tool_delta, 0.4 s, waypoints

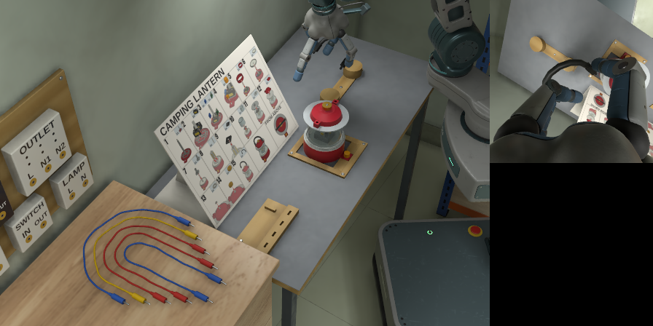R 191 1144 1468, 17 97 17, -71 24 -67, 91, tips 0 15 139, 60 0 158, 0 125 137, -59 0 158. Base. Camera 1370, -2 73 68, 100 3 0

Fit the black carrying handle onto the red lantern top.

R531514481528482453501t500500500i485500499m500501499r515500499 B500500500
